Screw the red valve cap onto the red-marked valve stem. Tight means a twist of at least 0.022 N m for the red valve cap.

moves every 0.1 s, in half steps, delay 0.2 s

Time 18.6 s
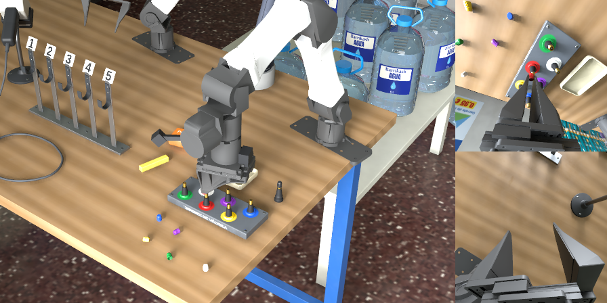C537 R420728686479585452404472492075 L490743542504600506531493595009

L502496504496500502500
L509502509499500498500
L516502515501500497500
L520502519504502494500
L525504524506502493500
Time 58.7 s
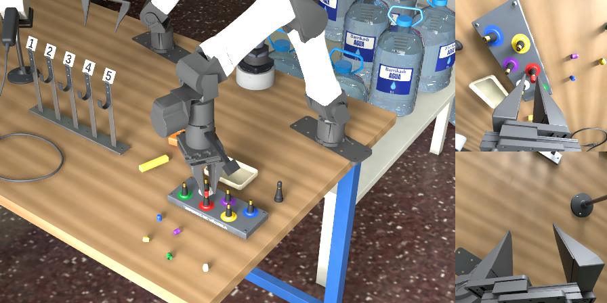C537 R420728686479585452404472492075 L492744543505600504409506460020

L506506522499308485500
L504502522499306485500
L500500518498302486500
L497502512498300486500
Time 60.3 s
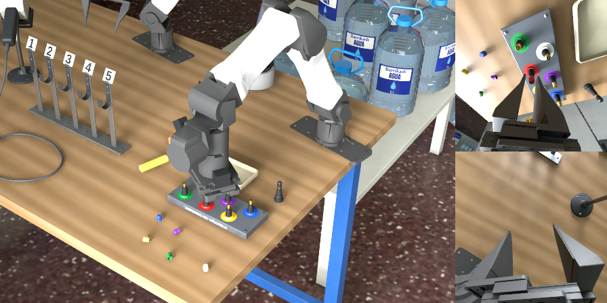C537 R420728686479585452404472492075 L490745543503600506587495549020

L501490493487392495500
L500490496489434496500
L499490498
L496490500494482501500
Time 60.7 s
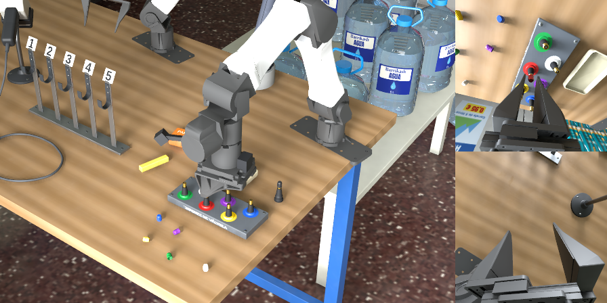C537 R420728686479585452404472492075 L491745543503600505539494592020

hold
hold
L503500496498502501486
L508510494500512500500
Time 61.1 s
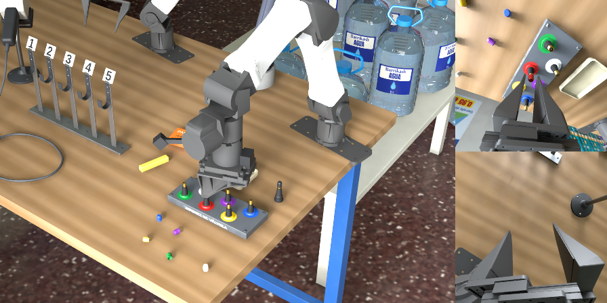C537 R420728686479585452404472492075 L491745543504600505529494596020

L513508498504550500500
L513504505508594503500
L512502512511636504500
L512502516513668505500
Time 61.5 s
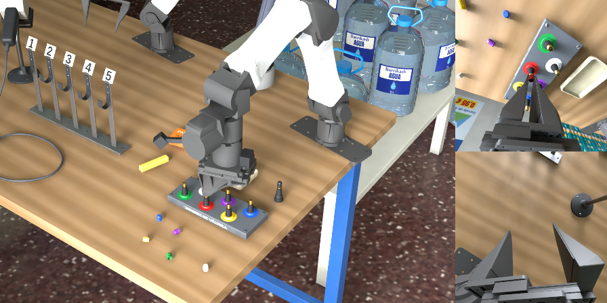C537 R420728686479585452404472492075 L491745543503600504535495594009

L514500516513684505500
L515500513514692507500
L519502507514696507500
L519502502513698505500
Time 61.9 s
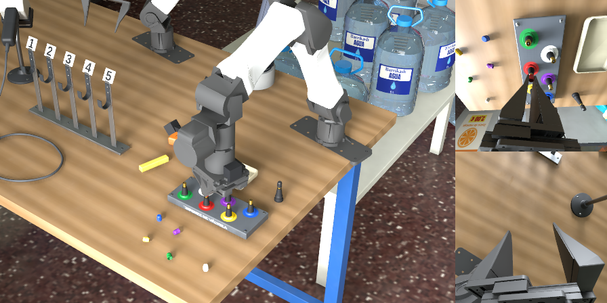C537 R420728686479585452404472492075 L491745543504600505584494554009

L516504497512698506500
L514504493512698506500
L512502492510698506500
L510500489507700506500
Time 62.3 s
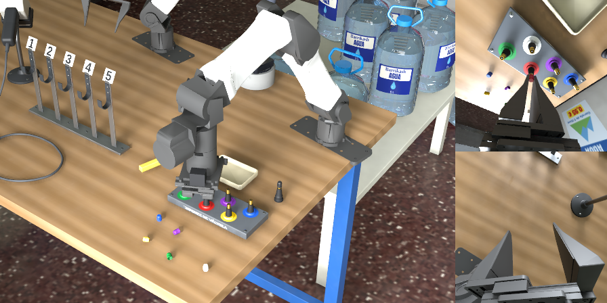C537 R420728686479585452404472492075 L491744543504600504597498476009

L503496483503700507500
L494492478502700508500
L490490478500700509500
L485490478498700510500
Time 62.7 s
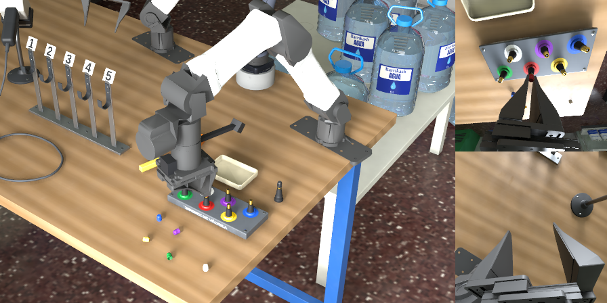C537 R420728686479585452404472492075 L491744543503600504547502412009

L482490480499702512500
L478492482499702512500
L477492484499702512500
L476492487499696512500
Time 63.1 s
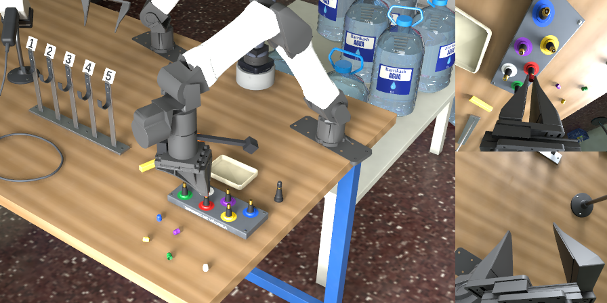C537 R420728686479585452404472492075 L491745543504600504477505403009

L487490486498656510500
L499490485497610508500
L502488486496566506500
L503488488496534506500
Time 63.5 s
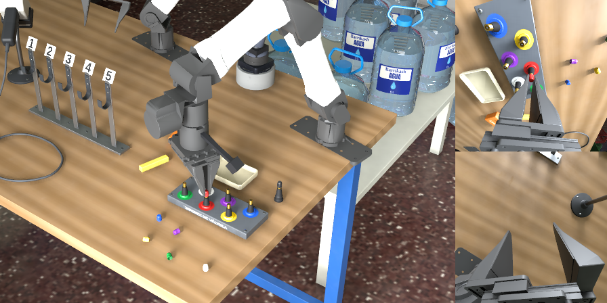C537 R420728686479585452404472492075 L491745543505600504410506457009

hold
L504488489
hold
hold
